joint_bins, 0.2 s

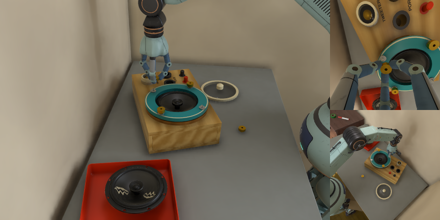R joints -4 42 71 0 63 -157, 611 42 173, 0 0 -100, -94 33 0, 18, tips 0 -16 146, 16 10 146, -15 8 146. Torso joints 318. Base. Camera 318 918 688, 23 -78 -58, -96 -28 1

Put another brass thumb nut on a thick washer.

128 131 123 128 130 123 6 128 128 128 128 128 128 128 128 128 128 128 128 128
